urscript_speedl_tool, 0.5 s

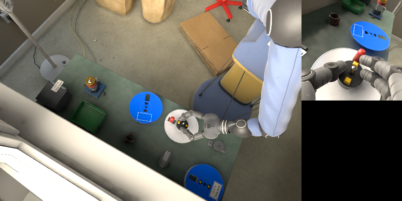R 194 874 218, -77 61 20, 7 -22 97, 27, tips 0 -22 175, 15 25 178, -15 29 178. Base. Camera 1742, 3 93 36, 100 -4 0

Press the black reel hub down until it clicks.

speedl(in_tool([0.022, 0.006, -0.021, 0.00, 0.00, 0.00]), a=5)
rq_move(207)
set_thumb([0.000, -0.002, 0.001])
set_index([0.000, 0.005, 0.001])
set_middle([0.000, -0.002, 0.001])
set_base([0.000, 0.000, 0.000])
